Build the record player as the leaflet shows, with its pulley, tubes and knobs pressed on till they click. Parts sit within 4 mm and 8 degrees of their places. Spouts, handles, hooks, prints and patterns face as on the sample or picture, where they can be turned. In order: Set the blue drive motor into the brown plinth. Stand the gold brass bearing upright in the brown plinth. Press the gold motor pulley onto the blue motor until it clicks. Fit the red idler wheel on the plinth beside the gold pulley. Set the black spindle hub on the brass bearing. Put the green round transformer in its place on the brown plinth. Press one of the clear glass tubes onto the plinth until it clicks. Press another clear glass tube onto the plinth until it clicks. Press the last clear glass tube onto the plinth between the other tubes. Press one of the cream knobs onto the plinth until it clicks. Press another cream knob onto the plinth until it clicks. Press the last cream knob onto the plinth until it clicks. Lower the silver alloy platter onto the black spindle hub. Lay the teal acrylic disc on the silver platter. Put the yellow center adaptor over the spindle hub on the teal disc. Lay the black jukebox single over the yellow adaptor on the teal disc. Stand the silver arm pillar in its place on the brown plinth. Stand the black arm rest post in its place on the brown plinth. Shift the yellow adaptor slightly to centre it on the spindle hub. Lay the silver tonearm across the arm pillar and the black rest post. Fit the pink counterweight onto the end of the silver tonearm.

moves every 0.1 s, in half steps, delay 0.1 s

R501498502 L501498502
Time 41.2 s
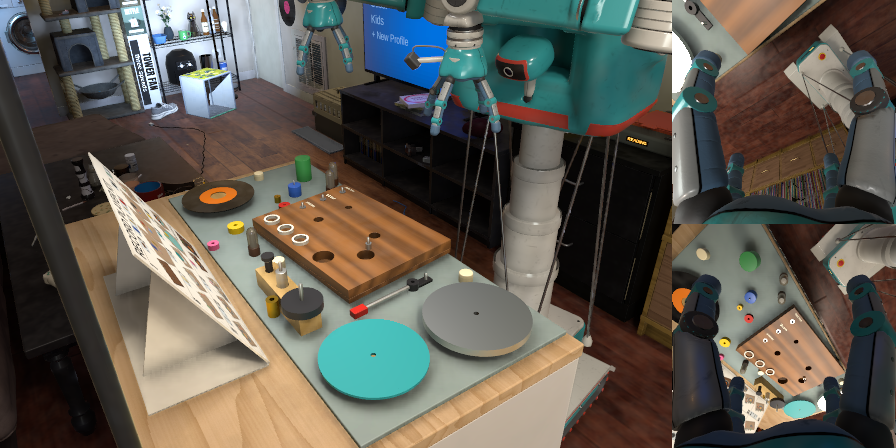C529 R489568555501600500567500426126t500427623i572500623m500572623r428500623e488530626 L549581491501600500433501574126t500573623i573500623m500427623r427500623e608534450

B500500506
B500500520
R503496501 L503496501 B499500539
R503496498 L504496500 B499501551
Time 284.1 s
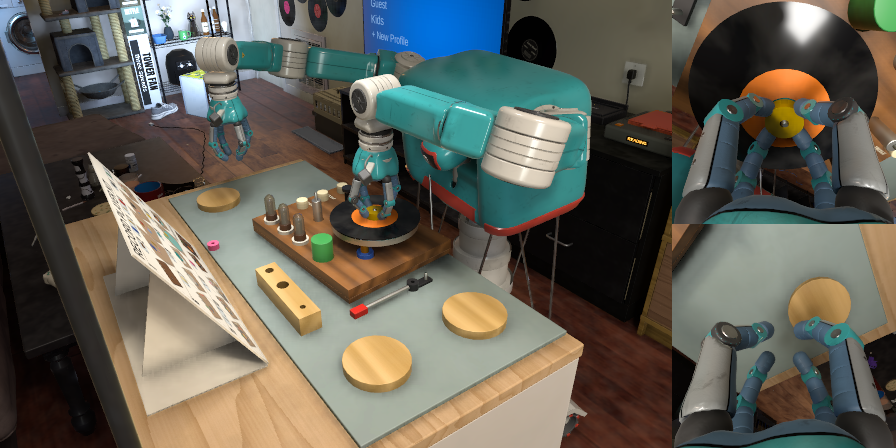C529 R435610539500600500434500576030t500479623i521500623m500522623r478500623e465573603 L509618480498600501412499452028t500521622i520500623m500480622r480500622e555567422

Lt500491496i486500494m500514494r514500494
L501498502499500498500t500497499i495500498m500505498r505500498
Lt500501500i501500500m500499500r499500500
Lt500502500i502500500m500498500r498500500
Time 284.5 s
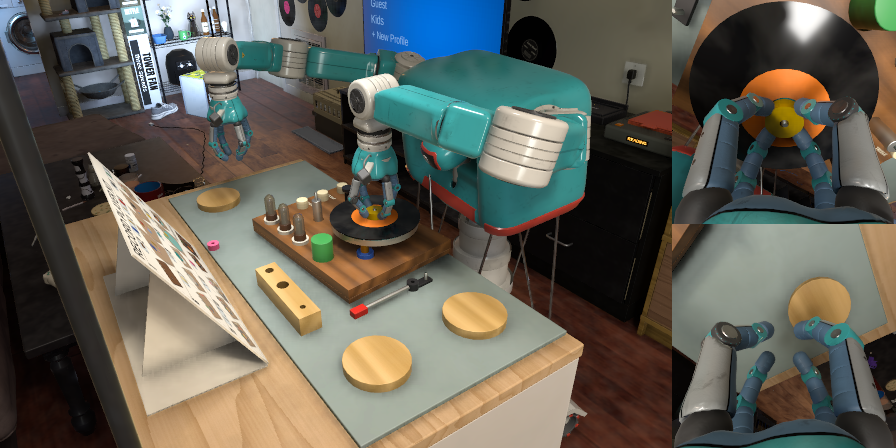C529 R435610539500600500434500575030t500479623i521500623m500522623r478500623e465573603 L509618480499600501412499452029t500522623i521500623m500479623r479500623e554567422

Lt500503500i503500500m500497500r497500500
Lt500503500i503500500m500497500r497500500
hold
Lt500502500i503500500m500497500r497500500
Lm500497500
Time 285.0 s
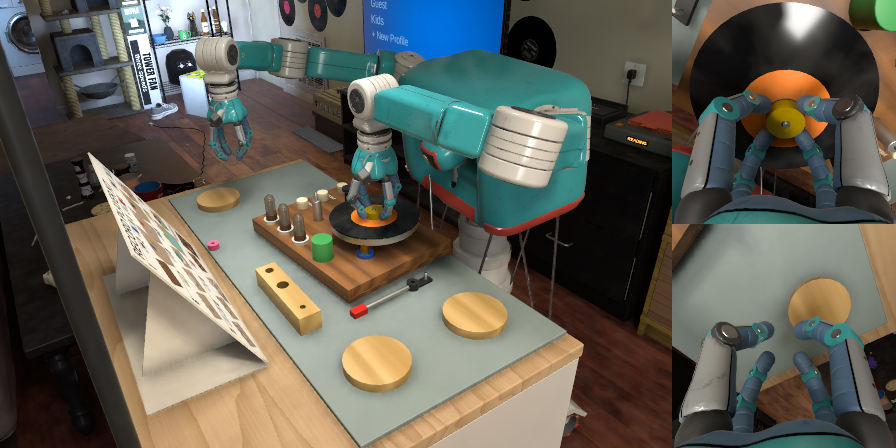C529 R435610539500600500434500575030t500479623i521500623m500522623r478500623e465573603 L509618480499600501412499452037t500526623i525500623m500476623r475500623e554567422

Lt500501500i502500500r498500500
hold
Lt500501500
hold
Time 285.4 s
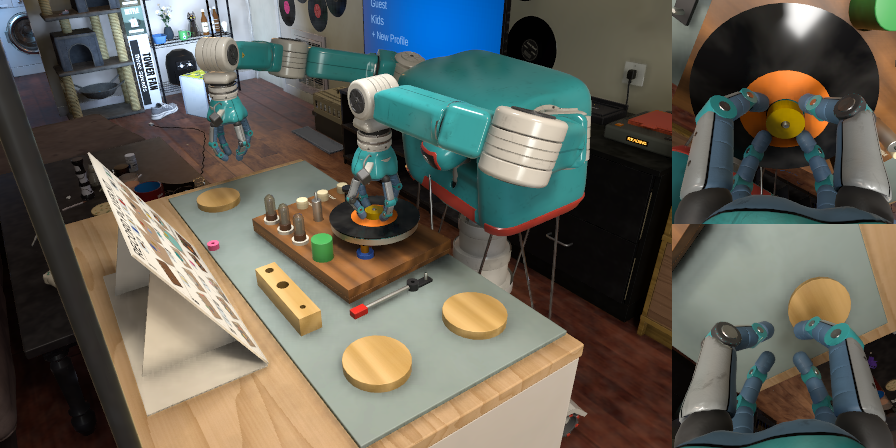C529 R435610539500600500434500576030t500479623i521500623m500522623r478500623e465573603 L509618480499600501412499452041t500527623i527500623m500473623r473500623e554567422

L500494500
L502482499500498500500
L504468495500496500500t500497500i496500500m500504500r504500500
L511468482500486500500t500496500i495500500m500505500
L516474468500474500500t500496500r504500500e536482487
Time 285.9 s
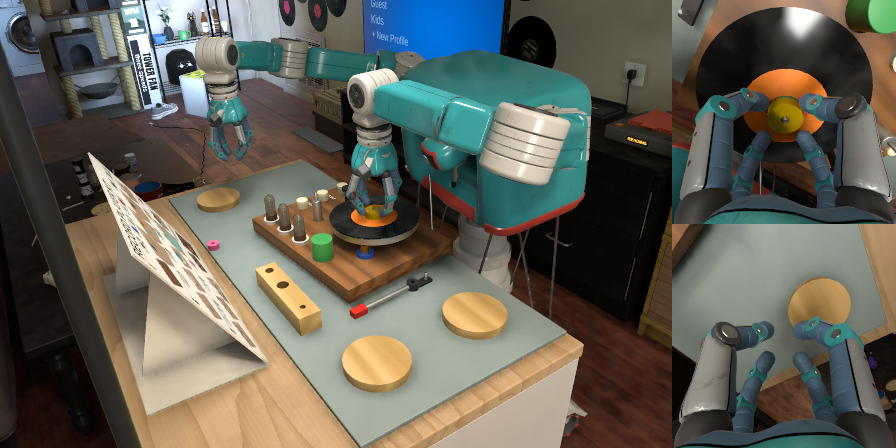C529 R435610539500600500434500576030t500479623i521500623m500522623r478500623e465573603 L509614479499600501414500450038t500526623i526500623m500474623r474500623e556565422

L519484457500466500500t500496500i496500500m500504500r504500500
L522496453500464500500t500499500i496500499m500503499r503500499
L523504450500462500500t500494498i490500496m500510496r510500496
L523504450500462500500t500499499i498500499m500502499r502500499
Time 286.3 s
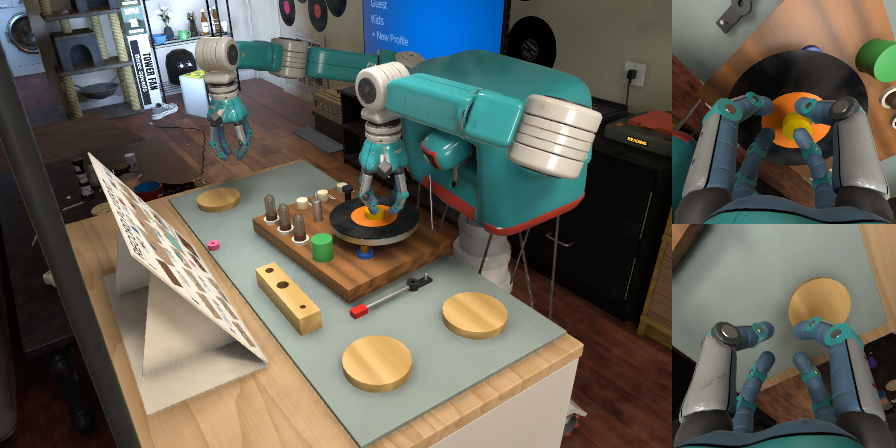C529 R435610539500600500434500576030t500479623i521500623m500522623r478500623e465573603 L513612471499600500427500432030t500522623i521500623m500479623r478500623e564563418

L522502453499462498500t500495498i493500497m500508497r507500497
L522502453499462498500t500501501i501500501m500499501r498500501
L521504451502462499500t500496499i495500498m500505498r505500498
L523508450500462500500t500502502i506500503m500494503r495500503
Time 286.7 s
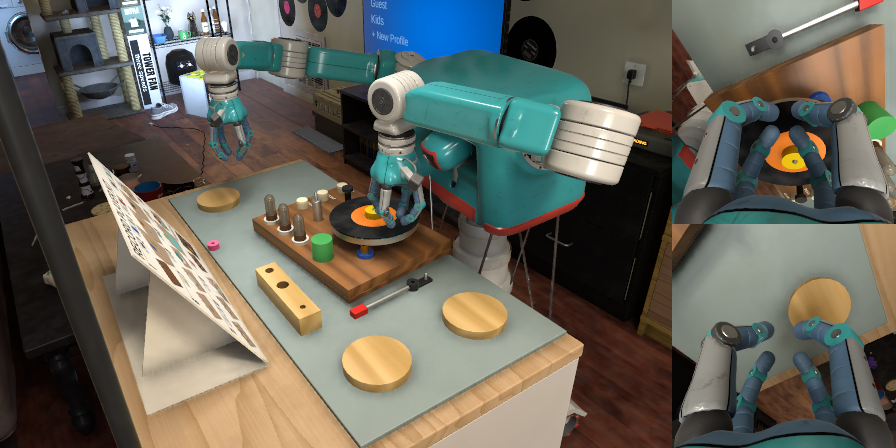C529 R435610539500600500434500575030t500479623i521500623m500522623r478500623e465573603 L517613460500600500449500414020t500518621i515500620m500485620r484500620e574564414

L520524454500464500500
L519540460500468500500
L515558473499480498500i502500501
L508564486500490500500
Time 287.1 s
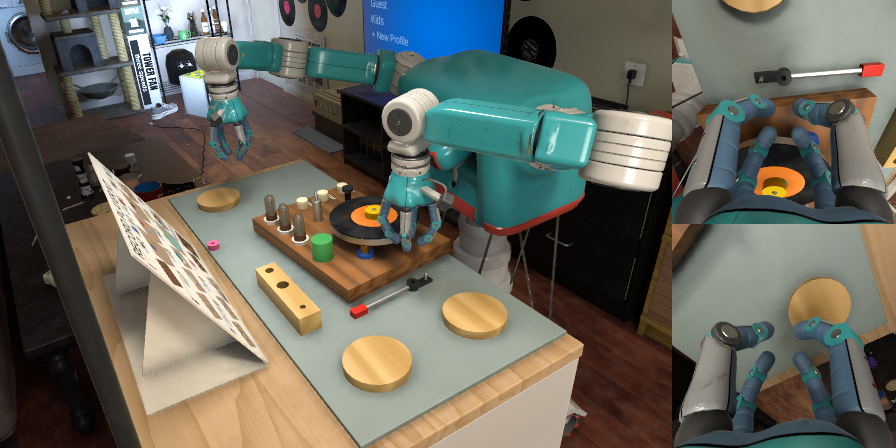C529 R435610539500600500434500575030t500479623i521500623m500522623r478500623e465573603 L522619450500600500474500403026t500520623i520500623m500480623r480500623e583567411

L502550496500496500500
L503530501
L501512502
hold
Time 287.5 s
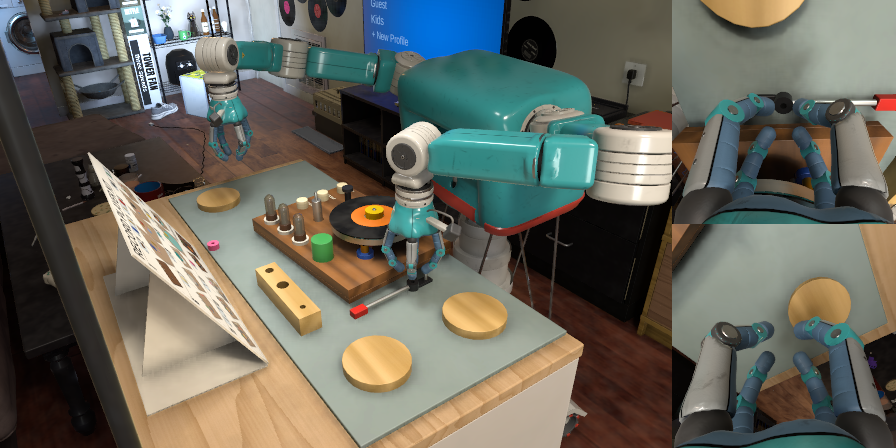C529 R435610539500600500434500576030t500479623i521500623m500522623r478500623e465573603 L523631448500600500479500402027t500520623i521500623m500479623r480500623e584571410

hold
L503502498
L505508497
L505518497
